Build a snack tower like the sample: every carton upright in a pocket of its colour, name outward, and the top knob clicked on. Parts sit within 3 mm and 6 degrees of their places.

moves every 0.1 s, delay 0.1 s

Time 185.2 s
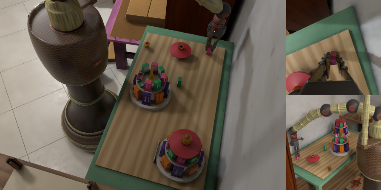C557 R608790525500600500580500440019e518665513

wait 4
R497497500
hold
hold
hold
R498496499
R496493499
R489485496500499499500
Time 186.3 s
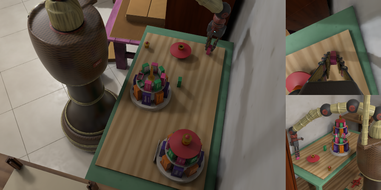C557 R608790525500600500580500440019e518665513

R479477493500498500500
R468469488500497500500
R458467485500497500500
R450467481500497500500
R445466478500496500500
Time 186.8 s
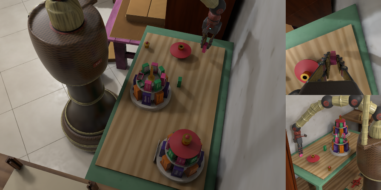C557 R596780521501600500582500443019e514644511

R442466474499495501500
R441467473499495501500
R441468471500495501500
R442469469500495501500
R443469467500495501500
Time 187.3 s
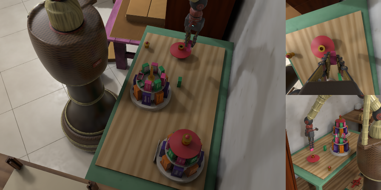C557 R568764509502600500586498450019e499614504

R444469466500496502500
R444469464500496502500
R445469463499495501500
R447469461499495501500
R448469460499495501500
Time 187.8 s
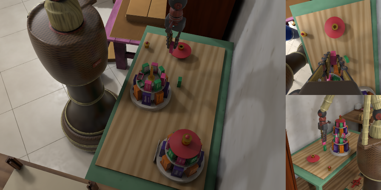C557 R541749491502600501590499456019e479594494

R449473458500495501500
R448478456500495501500
R448485453499495501500
R449491451499495501500
R455496455499495501500
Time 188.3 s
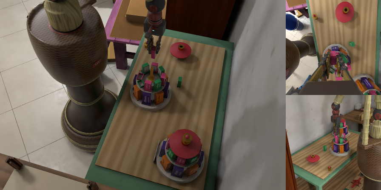C557 R515738470502600501593498464019e459581485

R464498462499496501500
R476499474
R488500486499499501500
R496499495
hold
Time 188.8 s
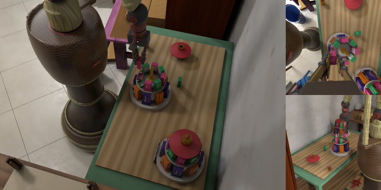C557 R499738454502600501595498470019e450578478

hold
hold
hold
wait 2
R499500500
hold
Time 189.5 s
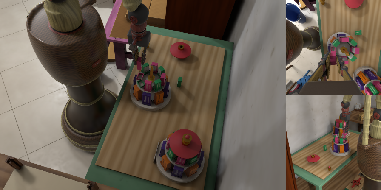C557 R500738454501600500595499470019e451578478

hold
hold
R499499499
R499502499
R499508500
R499520500
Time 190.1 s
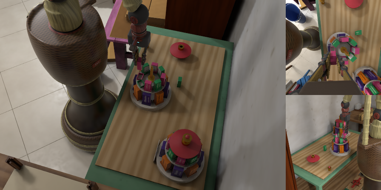C557 R500738454501600500595499470019e451579477

R500530500
R500533500
R499527500500500500500
R498516500
R498506500
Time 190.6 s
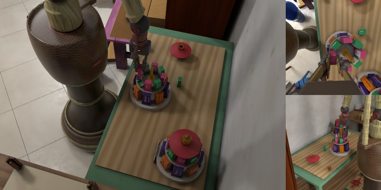C557 R500752454501600500595500470019e461587473

R498500500
hold
hold
hold
hold
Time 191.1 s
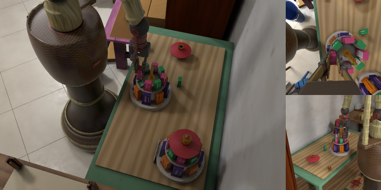C557 R500754454501600500595499470019e462589472

R498501500
R498502500
R498504500
R498503500
R498504500
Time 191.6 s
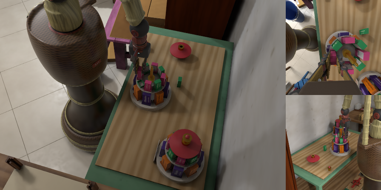C557 R500755454501600500595499470019e463590472

R499503500
R499504500
R498503500500500499515
R498502500
hold
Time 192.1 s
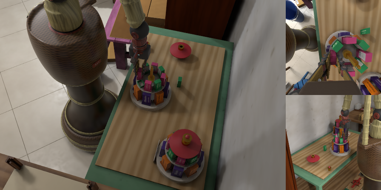C557 R500758454501600500595499470019e465592471

hold
hold
hold
hold
hold
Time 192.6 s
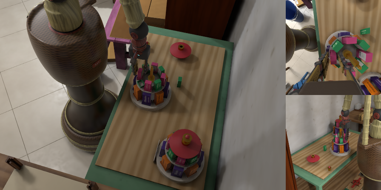C557 R500758454502600500595499470034e465592471

R498497500
R498493500
R499481501
R501469504
R508459512500499500500
R514459523
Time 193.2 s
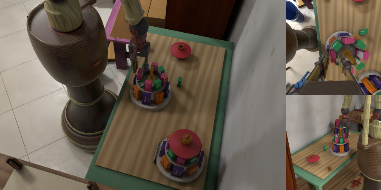C557 R500752455502600500595498470034e461587473

R526474534500498501500
R537494541
R548511539501497501500
R554519532501497500500
R556527518501497500500
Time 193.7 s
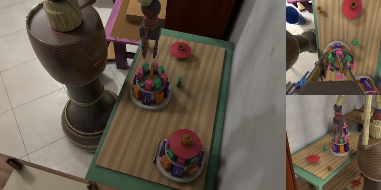C557 R515743471500600499596500473034e463584484

R555533505501497499500
R552539492501497499500
R549543484
R543546478500498499500
R537547476
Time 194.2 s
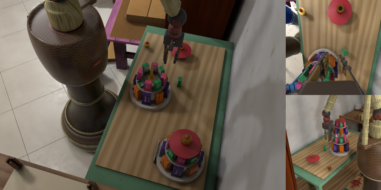C557 R542760473499600500597501477034e486603483

R526541480
R516532486500499498500
R507518493
R501508497
hold
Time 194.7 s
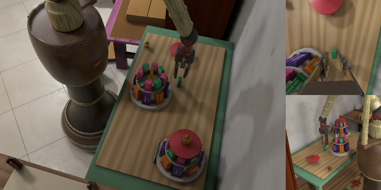C557 R555779464499600501598501480034e498622477

hold
hold
R499501499
R499504499500499500500
R500510499500498500500
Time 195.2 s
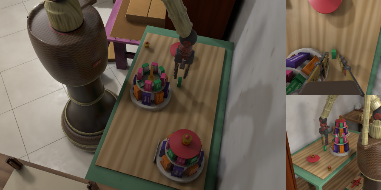C557 R555780464500600500598500479034e499622477

R500516499500498500500
R500519499
R499519499500499500483
R499513500
R498507500
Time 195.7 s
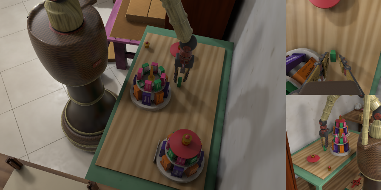C557 R556788463499600500598501482034e502629476

R499501500
hold
hold
hold
hold
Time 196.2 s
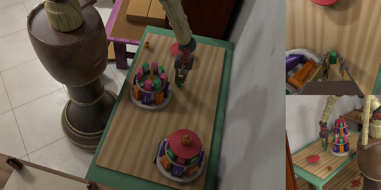C557 R556790464500600500598500482020e502631476

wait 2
R498496500
R498492500
R495479499500499500500
R491463497500497500500
R486445495500495499500
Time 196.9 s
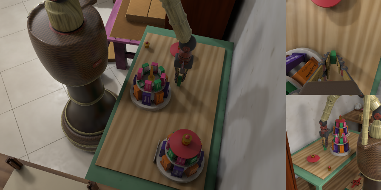C557 R555786463500600500599500483019e501629476

R481434493500494500500
R478429492500493500500
R477428491500492501500
R474430490500491501500
R471432488500490501500
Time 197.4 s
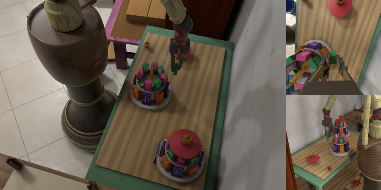C557 R545753460501600500600499495019e485603477

R463439485500488501500
R454446482500485501500
R445459480500482501500
R440471478500479501500
R439492477500479502500
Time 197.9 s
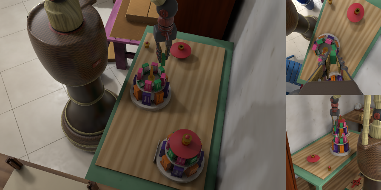C557 R524728452501600500598499520019e461581478

R443510478500480502500
R455526483500485502500
R469531488500489501500
R483524493
R491511497
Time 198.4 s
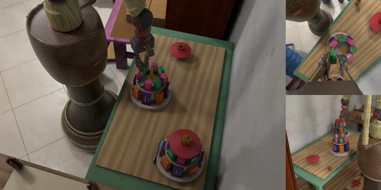C557 R502736443500600501589500545019e451579474

R497501499499499500500
hold
hold
hold
hold
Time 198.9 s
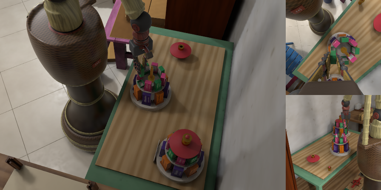C557 R501738443500600500589500546019e452581472

R498502500
R498508500
R498520500
R499530499500499500500
R499533500
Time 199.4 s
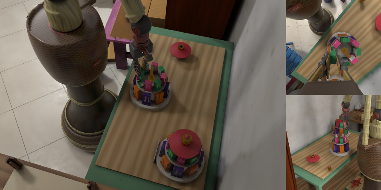C557 R501743443499600500589501546019e455583471

R499527500
R498516500
R498506500
R498501500
hold
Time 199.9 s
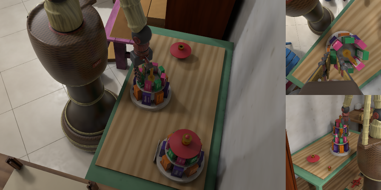C557 R501754442499600500588501547019e462590466

hold
hold
R499500500
R499501500
R499503500
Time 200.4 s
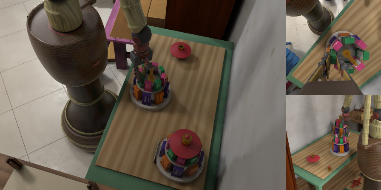C557 R501754443499600500588501547019e462591466

R499503500
R498504500
R498503500
R498504500
R499503500
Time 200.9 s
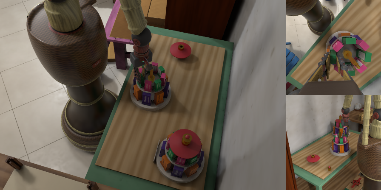C557 R501757443499600500588501547019e464592465

R499503500501501500515
hold
R499499500500500500500
hold
hold
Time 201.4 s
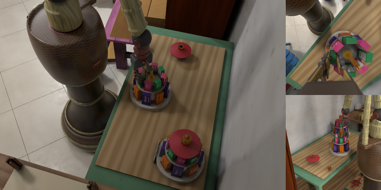C557 R501758443499600500588501547023e465594465

hold
hold
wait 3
R498497500
R498494500
R499482499
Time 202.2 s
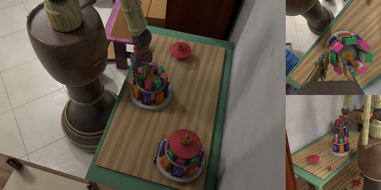C557 R501758443499600500588501547034e465594465

R500468500
R501452502500502500500
R503444507500505500514
R512449517500513500500
R521463529501521500500
